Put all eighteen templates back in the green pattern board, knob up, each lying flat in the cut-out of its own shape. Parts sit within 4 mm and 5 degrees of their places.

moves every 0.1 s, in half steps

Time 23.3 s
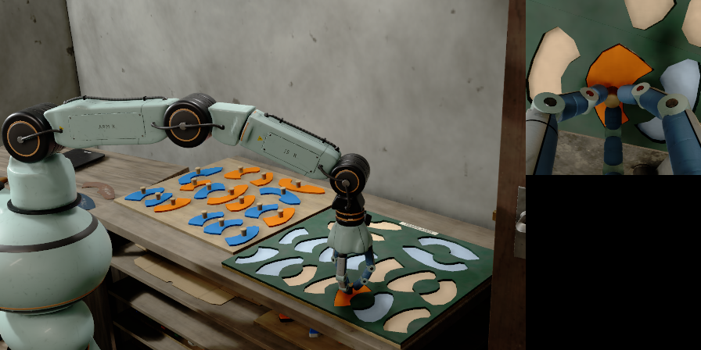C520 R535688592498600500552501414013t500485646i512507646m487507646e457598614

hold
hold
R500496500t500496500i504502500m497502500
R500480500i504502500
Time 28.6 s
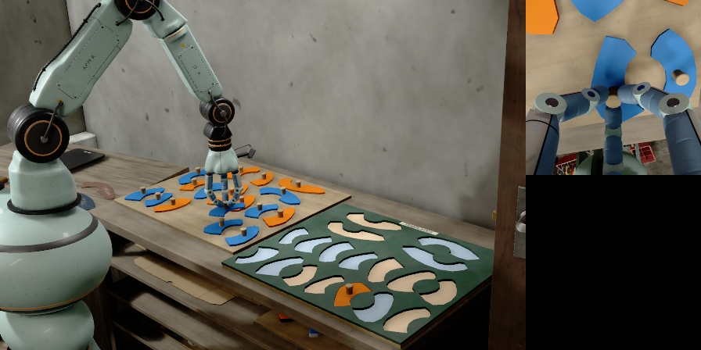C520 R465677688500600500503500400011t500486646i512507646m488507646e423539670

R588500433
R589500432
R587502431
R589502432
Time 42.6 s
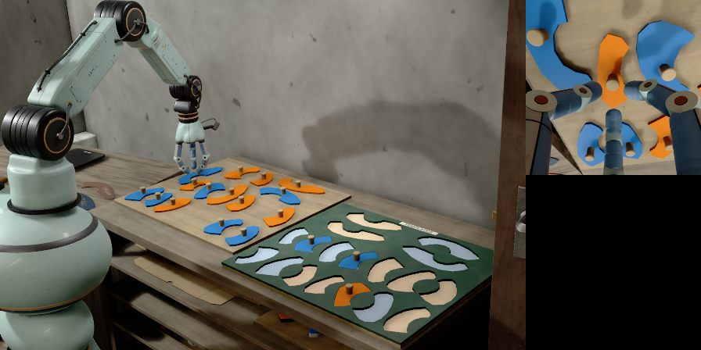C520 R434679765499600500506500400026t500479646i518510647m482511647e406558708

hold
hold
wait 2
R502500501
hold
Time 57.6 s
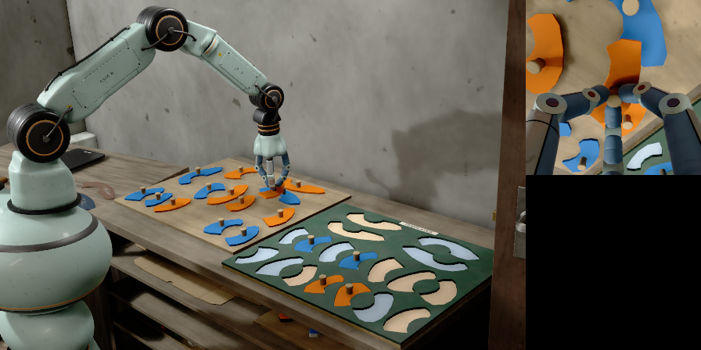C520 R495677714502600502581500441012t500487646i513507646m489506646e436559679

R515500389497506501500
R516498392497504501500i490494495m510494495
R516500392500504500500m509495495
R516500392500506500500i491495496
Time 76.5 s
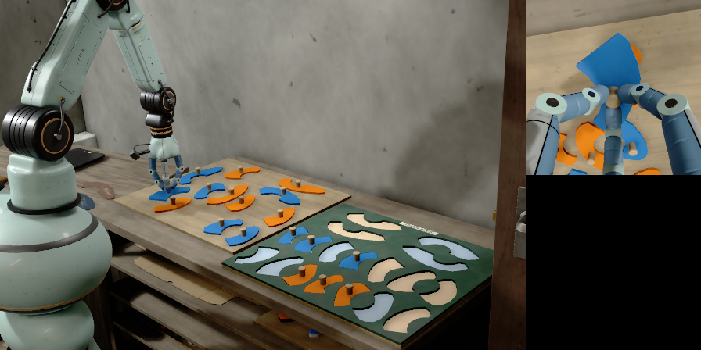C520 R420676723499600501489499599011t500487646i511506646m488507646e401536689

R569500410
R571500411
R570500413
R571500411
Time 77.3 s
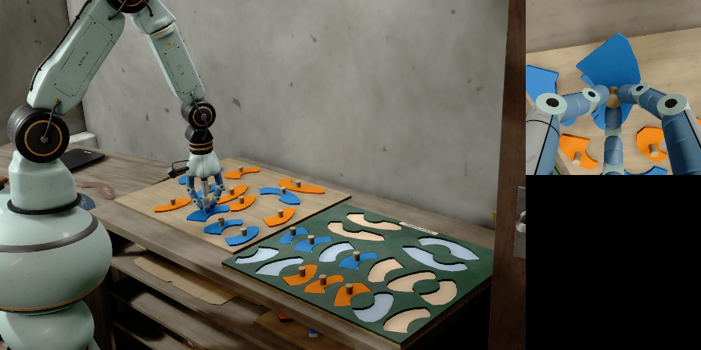C520 R453676682499600501489499599011t500487646i511506646m488507646e419535668

R571500411
R571500411
R573500412
R571502411
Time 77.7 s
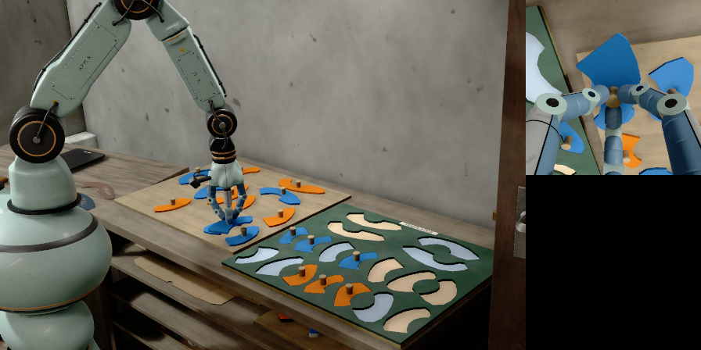C520 R468676662499600501489499599011t500487646i511506646m488507646e426537656

R571502411
R570500413i487494493m512491493
R570500413
R571502411
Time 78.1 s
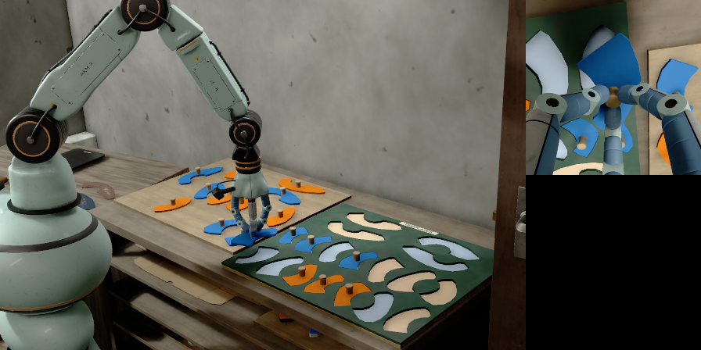C520 R484676643499600501489499599011t500487646i511507646m487507646e434542645

R568506414
R563514420
R544526445
R523534471
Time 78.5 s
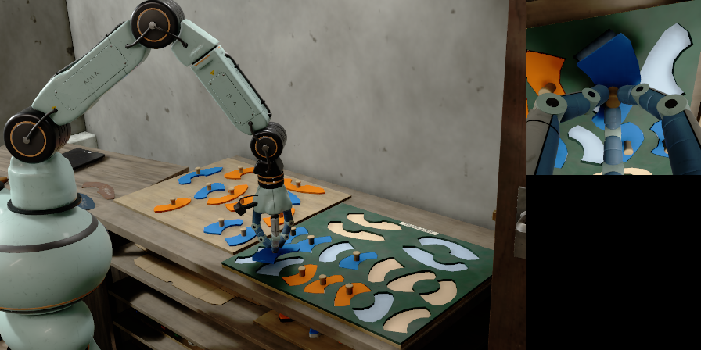C520 R495681629499600501489499599011t500487646i511507646m487507646e441550636

R509524489
R503508497
hold
hold
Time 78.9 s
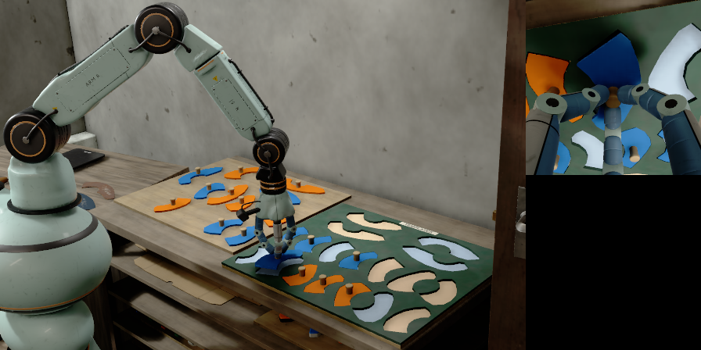C520 R496683628499600500489499599011t500487646i511507646m487507646e443553635

R499508502497498497500
R501516503498496495500
R499518502499498497500
R500518500
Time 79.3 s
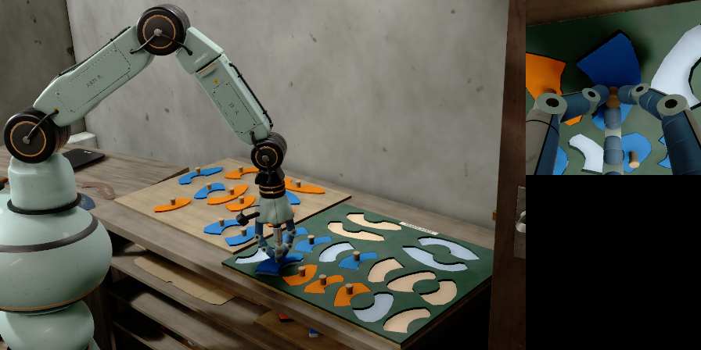C520 R496686628501600499488501599011t500487646i511507646m487507646e443554636

R500514500
R500510500
Ri489493493m514492492
R500502500
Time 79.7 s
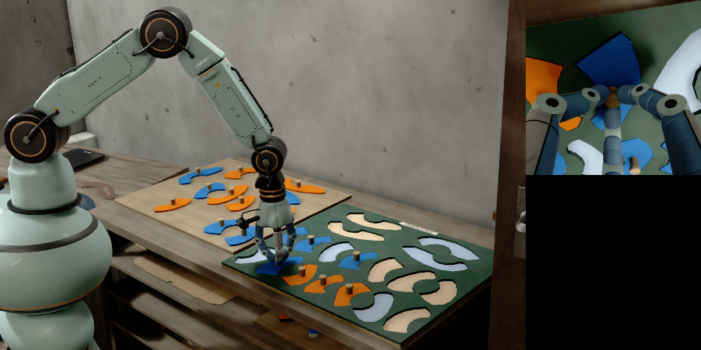C520 R496688628502600499488501599011t500486646i511506646m487506646e444555636

hold
hold
Rt500505498i494497497m507496497
Rt500499500i499500500m500499500
Rt500498500i502501500m498501500
R500502500t500497500i503502500m497502500
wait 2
Rt500499500i501501500
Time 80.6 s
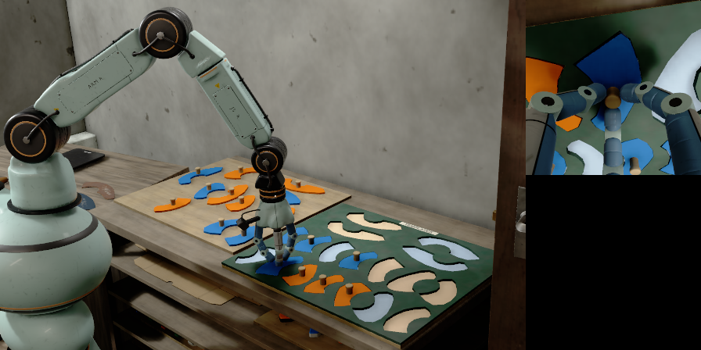C520 R496688628502600499488501599019t500483647i514509646m484509647e444555636

Ri501500500
R500488500t500496500i504502500m498502500
R500468500
R491454516500498500500
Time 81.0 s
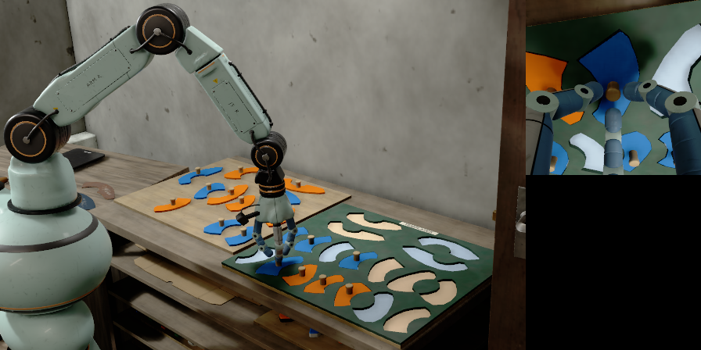C520 R496684628502600499488501599025t500479647i517510646m482510647e443553636

R477450547500494500500
R464460574500488500500
R457478588499480502500
R453492593501472503500
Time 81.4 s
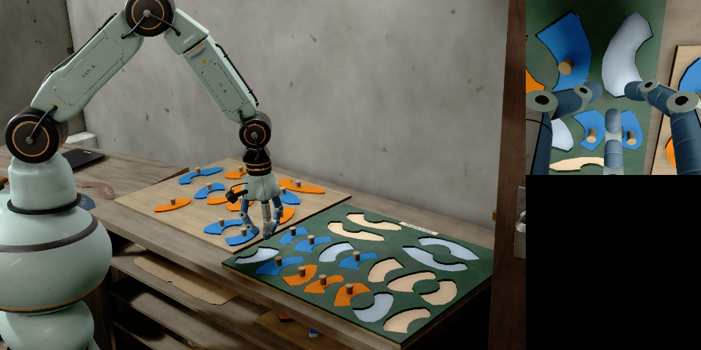C520 R488677645502600499476501597026t500479647i518511646m482510647e436545644

R452498595501468503500
R453502593501468503500
R454504591501470503500
R460508578501476503500
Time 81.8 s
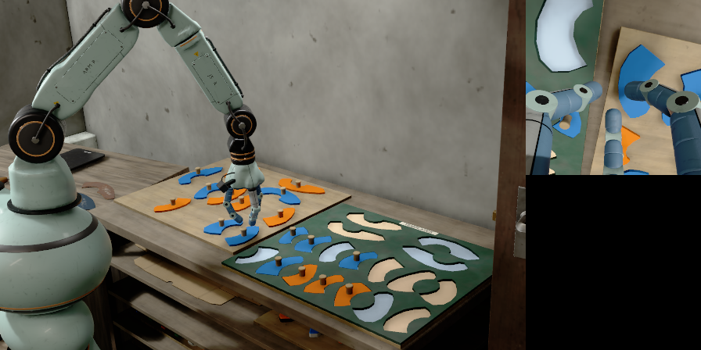C520 R478677664500600499454501589026t500479647i518511646m482510647e432542655

R470512559501484503500
R483512534
R494506515502498501500
hold
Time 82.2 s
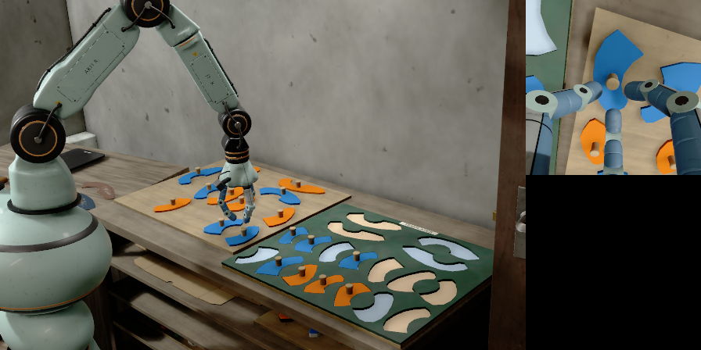C520 R474679671500600500450500587026t500479647i518511646m482510647e431542660

hold
hold
R500524500500498500500
R501546498t500505500i496498500m505497500
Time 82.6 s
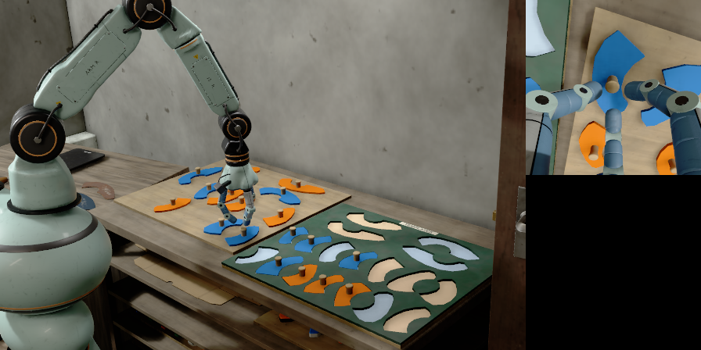C520 R474682671499600500449500586026t500479647i518511646m482510647e432544660

R500544500
R500530500t500505500i496498500m505497500
R500514500t500505500i496497500m505497499
Rt500505500i496497500m505497499
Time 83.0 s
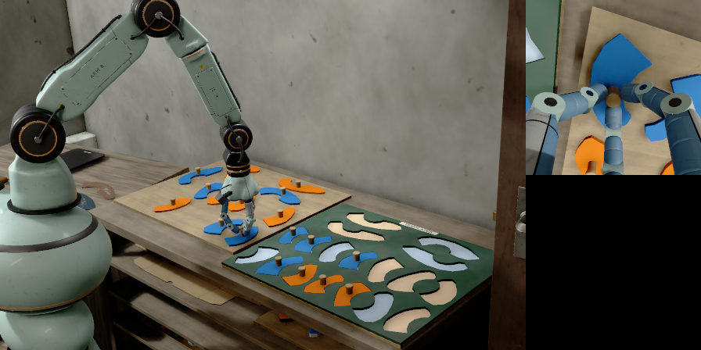C520 R475688671500600500449500586014t500485647i514508647m487507647e436548661

R500500500t500500499i496497500m501500500
Rt500503498i497498498m504498498
Rt500507496i492496495m509494494
Rt500509496i491495494m511493493
R500498500m510494494
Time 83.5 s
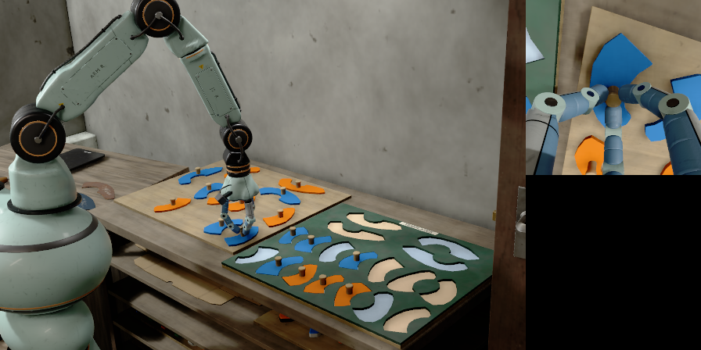C520 R474688671500600500449500586012t500486646i512507646m489507646e436548661

R500490500
R500482500m509494495
R503472499500510500500
R508464497500522500500
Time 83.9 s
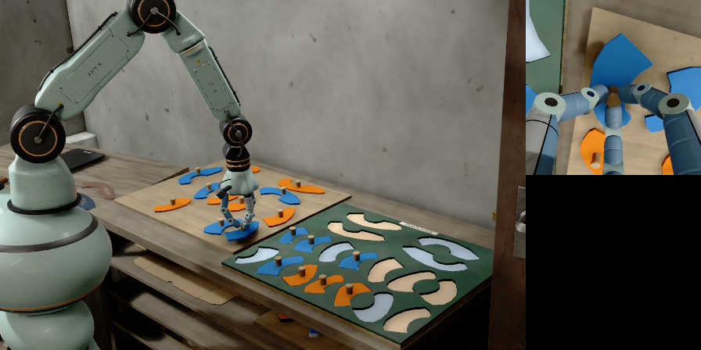C520 R475683671500600500454500589012t500486646i512507646m488507646e434546661

R523464488500542500500
R537468481500562500500
R547476477500576500500
R552484475500584500500t500510496i489494494m511493494
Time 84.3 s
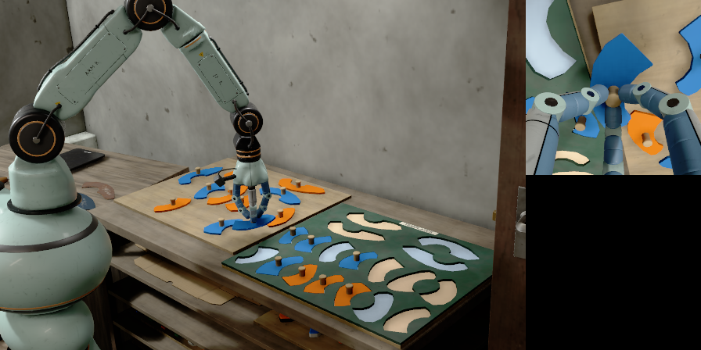C520 R483677666500600500501500600012t500486646i512507646m488506646e433544657

R554494471500584500500t500511495i488493493m513492493
R554498471500584500500i487493493
R554500471500586500500m514492492
R555500474501584498500
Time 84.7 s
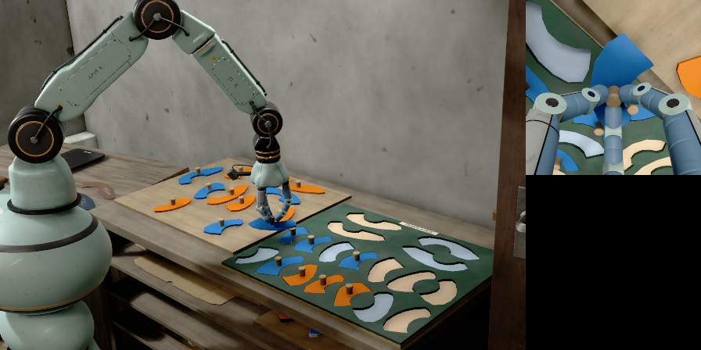C520 R495676660499600500561500579011t500486646i512507646m489507646e438548653

R556500472499586497500i488492493
R554500471500586500500
R555500474500584500500
R555500474501584498500
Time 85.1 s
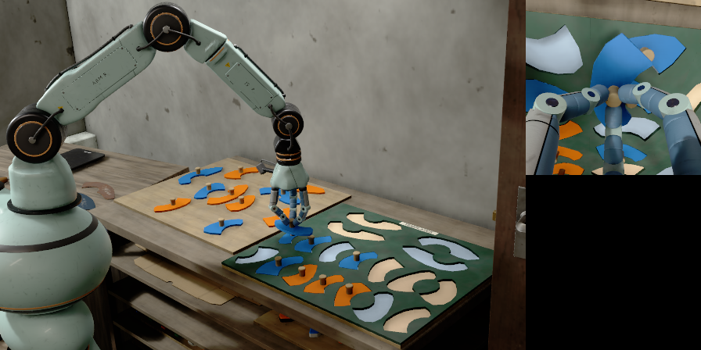C520 R506676655499600500594501534011t500486646i512507646m489507646e443554650

R553500473499584497500
R556500472499586497500
R554502471500584500500
R554504471500586500500
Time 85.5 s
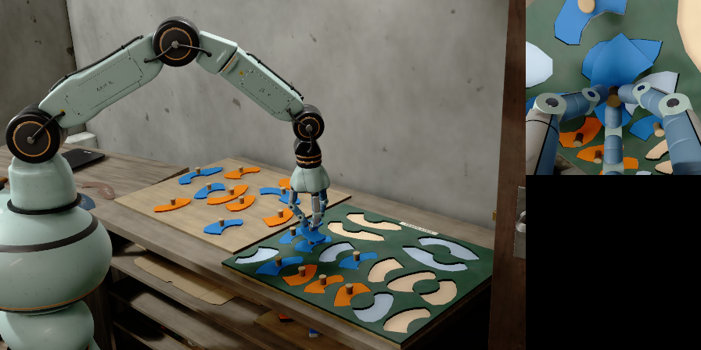C520 R519677648499600500593501464011t500486646i512507646m489507646e448562646

R553508473501586498500
R550510476501584498500
R541514481501572498500
R531520485501558498500
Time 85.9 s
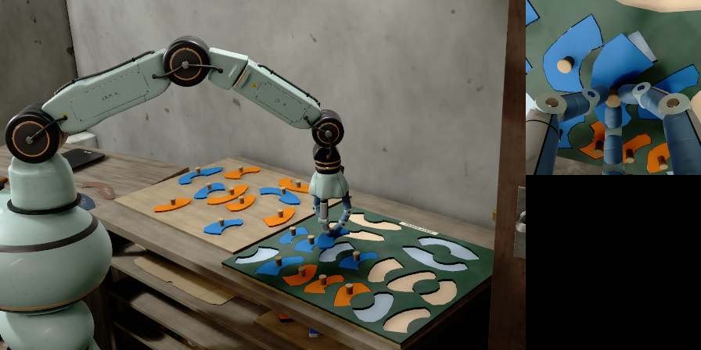C520 R529679643500600500558501419011t500486646i512507646m489507646e453573643

R517522492500538500500
R506520496498518499500
R501512498499506497500t500509496i489494494m511493493
Rt500507497i491495496m509494495
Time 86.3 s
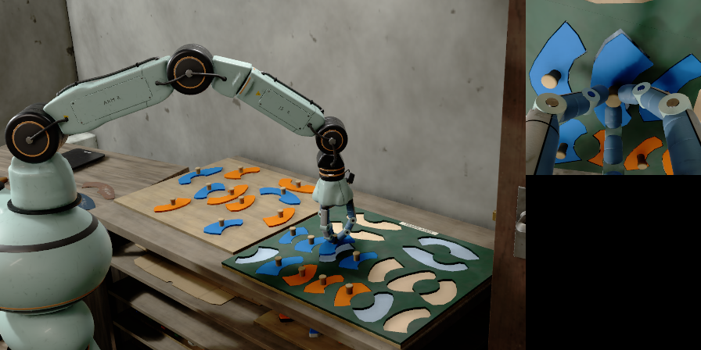C520 R531683643500600500547500412011t500486646i512507646m489507646e455577642

hold
R500500500500500500500
Ri491495495
R499508502502498501500
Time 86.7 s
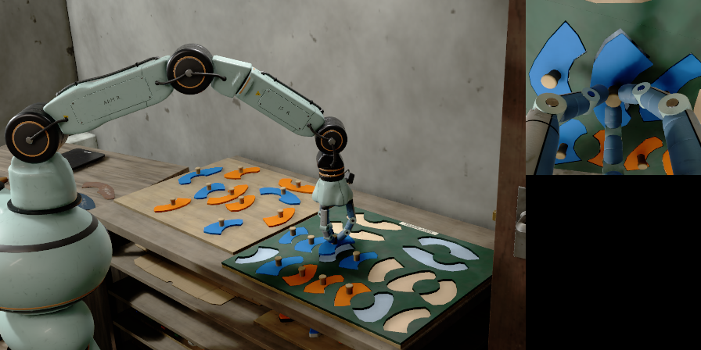C520 R531683643500600500547500411012t500486647i512507646m489507646e455577642

R500516500501498503500
R500520500
R500518500
R500514500
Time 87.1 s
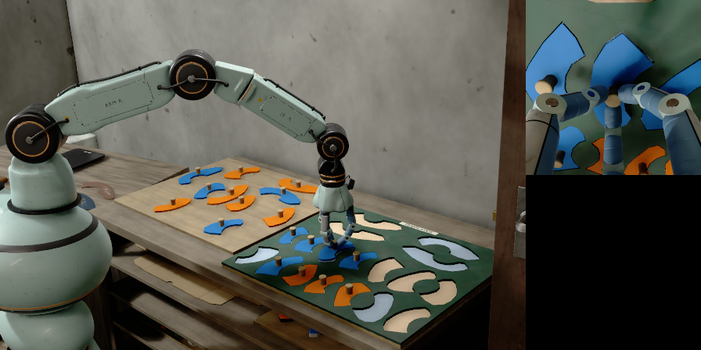C520 R530687643499600501547501412012t500486647i512507646m489506646e456580642

R500510500
R500506500
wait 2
Rt500504499i495497498m505497498
Rt500499500i499500500m500499500
Rt500498500i502501500m498501500
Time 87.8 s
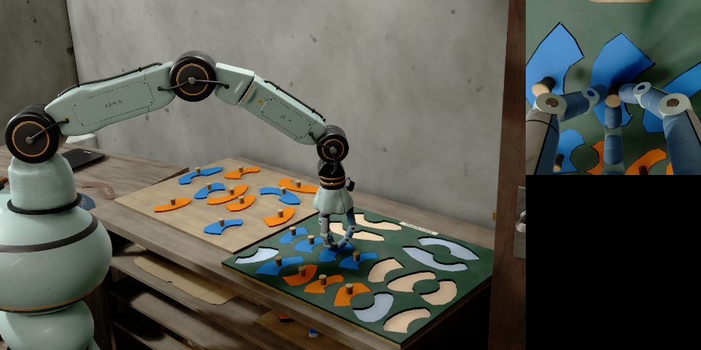C520 R530688643499600501547501412014t500485647i513508647m488507647e456581642

Rt500496500i503502500m497502500
hold
hold
Rm498501500
hold
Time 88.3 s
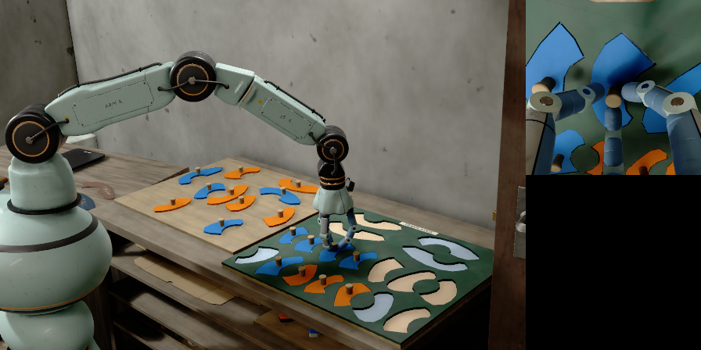C520 R530688643499600501547501412020t500481647i516509647m485509647e456581642

R500488500t500497500i503501500m497502500
R500468500
R498454519502496501500i502501500
R491450551502490501500
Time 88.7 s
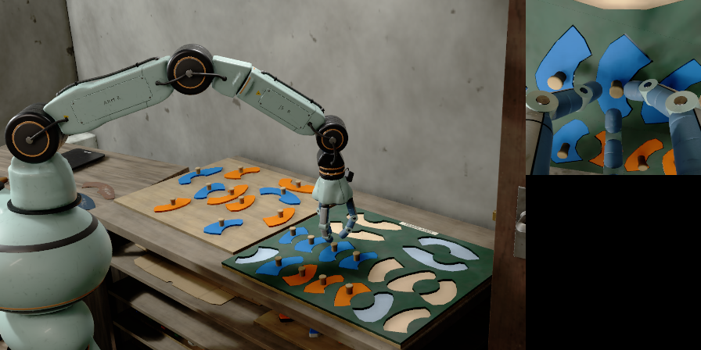C520 R530681645499600501549502413026t500479647i518510647m482511647e455577642

R487460581501480498500
R483478599501468498500
R483494606501458498500
R483500604502454496500
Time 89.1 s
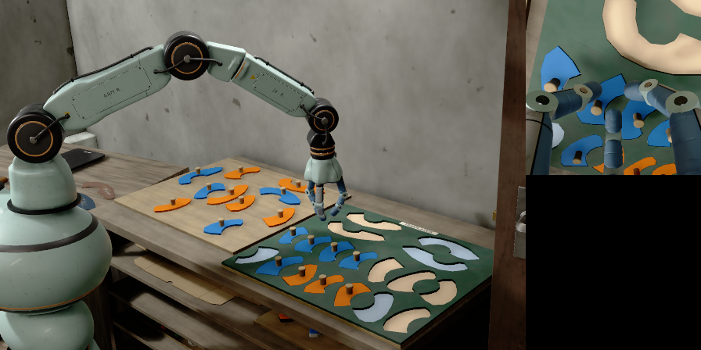C520 R526677667501600502570501428026t500479647i518510647m482511647e452571653

R482500608502450496500
R482498608502448496500
R483500606502450496500
R484500607502450494500
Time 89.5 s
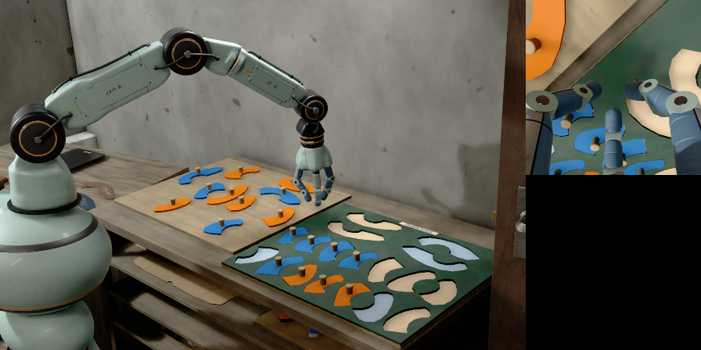C520 R523677690503600503592499460026t500479647i518510647m482511647e449571664

R484500607502450494500
R483500606500450496500
R481500603500450496500
R481500603500450496500
